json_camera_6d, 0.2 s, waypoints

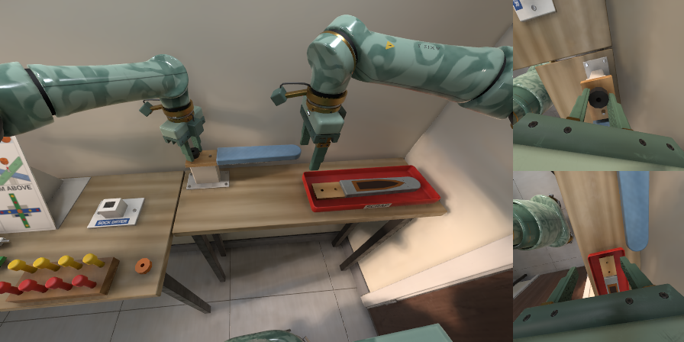R 126 -45 453, 0 67 75, -8 -74 66, 76. L -181 -54 553, 1 66 75, 36 -70 62, 32. Base. Camera 1291, 0 -66 -75
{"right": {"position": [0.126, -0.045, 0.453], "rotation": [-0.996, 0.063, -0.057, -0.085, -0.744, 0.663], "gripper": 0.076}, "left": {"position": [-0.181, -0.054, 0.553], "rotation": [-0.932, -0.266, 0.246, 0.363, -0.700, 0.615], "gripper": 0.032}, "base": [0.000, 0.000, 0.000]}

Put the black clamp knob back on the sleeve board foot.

{"right": {"position": [0.125, -0.045, 0.453], "rotation": [-0.996, 0.063, -0.056, -0.085, -0.744, 0.663], "gripper": 0.076}, "left": {"position": [-0.181, -0.054, 0.554], "rotation": [-0.691, -0.539, 0.482, 0.723, -0.524, 0.451], "gripper": 0.022}, "base": [0.000, 0.000, 0.000]}
